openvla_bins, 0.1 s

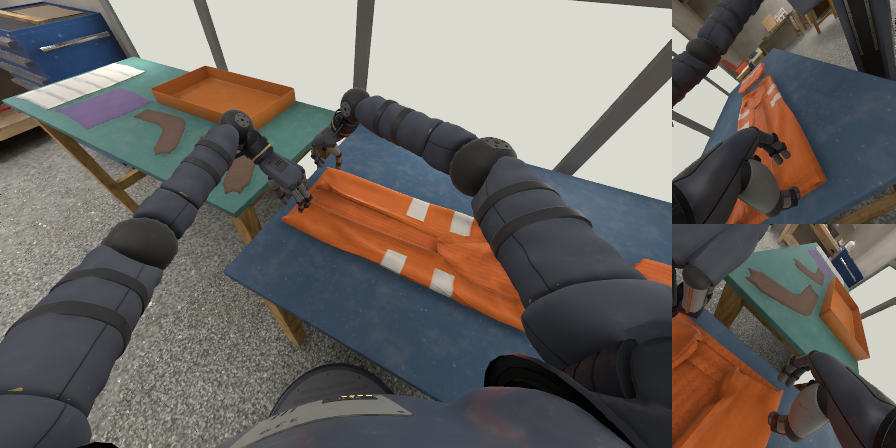R -21 -188 743, 16 55 82, -88 -31 37, 42, tips 15 18 124, 24 76 125, 6 76 125, -10 40 66, -22 39 59. L -115 -55 640, 12 61 78, -87 -31 38, 40, tips 15 -20 124, 23 -74 125, 6 -74 125, -10 -40 67, -22 -39 60. Base. Head -10 52. Camera 1320, 0 -61 -79

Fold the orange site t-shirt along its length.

127 131 132 128 128 128 116 128 128 128 128 128 128 128 128 128 128 128 128 128 128 128 129 131 132 128 128 128 106 128 128 128 128 128 128 128 128 128 128 128 128 128 128 128 128 128 128 128 128
